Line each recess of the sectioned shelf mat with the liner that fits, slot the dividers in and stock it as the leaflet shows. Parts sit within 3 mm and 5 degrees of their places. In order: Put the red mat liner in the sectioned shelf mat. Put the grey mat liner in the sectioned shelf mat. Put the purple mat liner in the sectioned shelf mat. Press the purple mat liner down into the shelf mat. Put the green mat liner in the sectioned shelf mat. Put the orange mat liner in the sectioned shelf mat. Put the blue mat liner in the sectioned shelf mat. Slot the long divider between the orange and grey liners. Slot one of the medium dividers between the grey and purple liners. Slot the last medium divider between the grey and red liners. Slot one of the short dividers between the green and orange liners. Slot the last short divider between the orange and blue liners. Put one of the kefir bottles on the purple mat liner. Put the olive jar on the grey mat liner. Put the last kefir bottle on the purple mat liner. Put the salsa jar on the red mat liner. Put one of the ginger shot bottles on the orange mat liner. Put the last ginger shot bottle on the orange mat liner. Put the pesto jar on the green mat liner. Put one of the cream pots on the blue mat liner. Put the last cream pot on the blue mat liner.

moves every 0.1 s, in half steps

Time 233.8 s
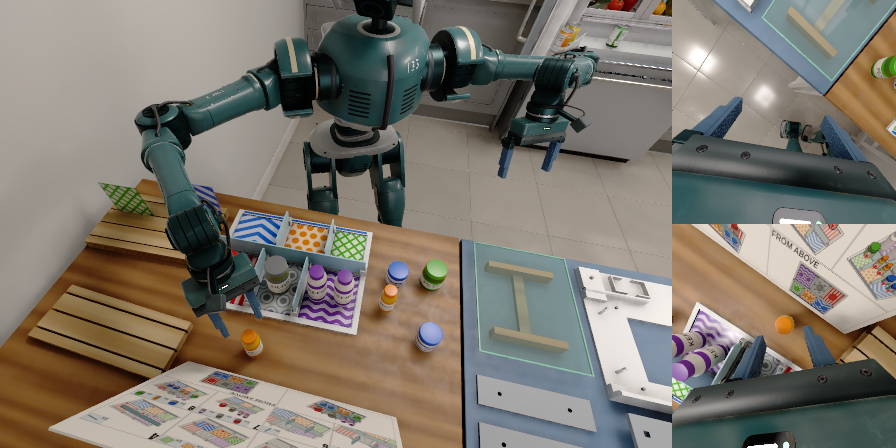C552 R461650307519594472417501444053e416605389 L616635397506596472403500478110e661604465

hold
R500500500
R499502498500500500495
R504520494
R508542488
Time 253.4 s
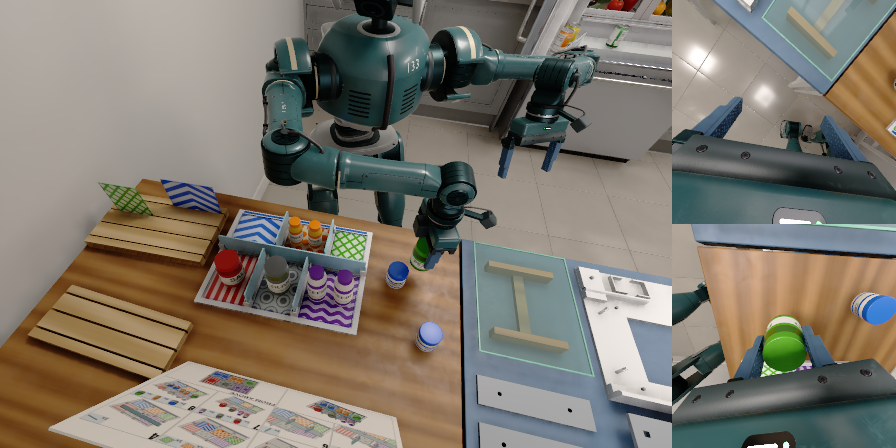C552 R551654351500600499507499400051e477600365 L616635397506596472403500478110e661604465

R404496541
R404500541
R405502543
R407504542
R412508538
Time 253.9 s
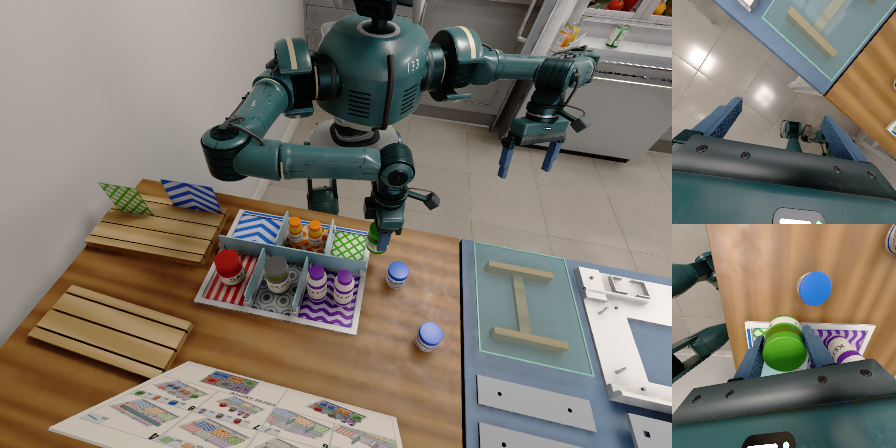C552 R527654361500600499507499400051e452600368 L616635397506596472403500478110e661604465

R419516535e423504527
R442526527e440504523
R463534516
R485538506
R494536502
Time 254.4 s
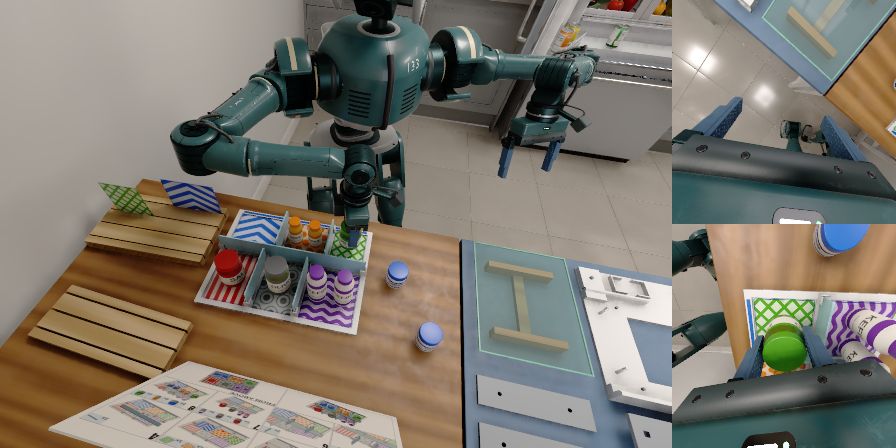C552 R513661367500600499507499400051e439603373 L616635397506596472403500478110e661604465

R500522500
R501508502
hold
hold
R499512498
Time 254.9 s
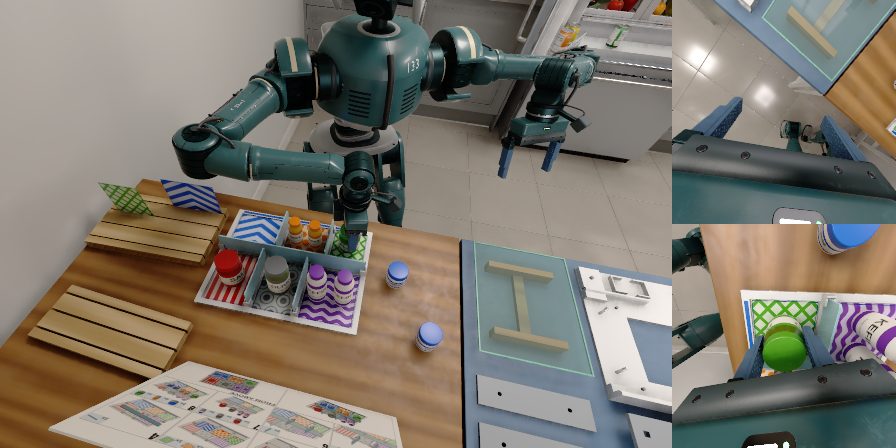C552 R513664367500600499507499400051e439604373 L616635397506596472403500478110e661604465

R499524498
R498526501
R501518502
R501510502
hold
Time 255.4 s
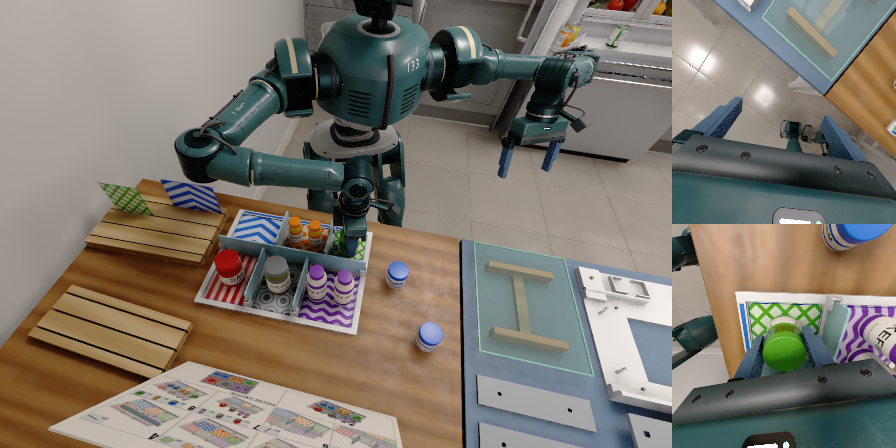C552 R513669367500600499507499400051e439607373 L616635397506596472403500478110e661604465

hold
R500502500502500499515
R500502500500500500510
hold
R500500500500500500500
